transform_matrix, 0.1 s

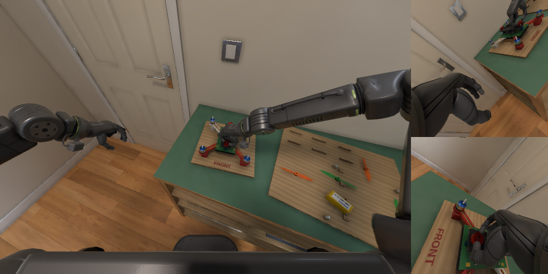R 485 -88 97, -1 0 -100, 66 76 -1, 10, tips 14 23 90, 15 54 92, 5 37 53, -8 34 48, -18 35 43. L 429 317 172, 0 0 -100, -87 50 0, 32, tips 13 -17 104, 20 -62 105, 5 -62 105, -8 -34 55, -18 -32 50. Base. Head 0 50. Camera 131 1 562, 64 0 -77, 0 -100 0
right matrix: -0.755 0.655 -0.007 0.485 0.655 0.755 -0.002 -0.088 0.004 -0.006 -1.000 0.097; gripper: 0.010; thumb: 0.014 0.023 0.090; index: 0.015 0.054 0.092; middle: 0.005 0.037 0.053; ring: -0.008 0.034 0.048; little: -0.018 0.035 0.043
left matrix: -0.497 -0.868 0.002 0.429 -0.868 0.497 0.002 0.317 -0.002 -0.001 -1.000 0.172; gripper: 0.032; thumb: 0.013 -0.017 0.104; index: 0.020 -0.062 0.105; middle: 0.005 -0.062 0.105; ring: -0.008 -0.034 0.055; little: -0.018 -0.032 0.050
base: 0.000 0.000 0.000
head: 0.002 0.871

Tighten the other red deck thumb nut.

right matrix: -0.392 0.920 -0.008 0.484 0.920 0.392 0.001 -0.090 0.004 -0.007 -1.000 0.097; gripper: 0.000; thumb: 0.016 0.037 0.084; index: 0.018 0.038 0.083; middle: 0.005 0.038 0.053
left matrix: -0.497 -0.868 0.003 0.429 -0.868 0.497 0.001 0.316 -0.003 -0.002 -1.000 0.172; index: 0.020 -0.061 0.105; ring: -0.008 -0.034 0.056; little: -0.018 -0.032 0.049
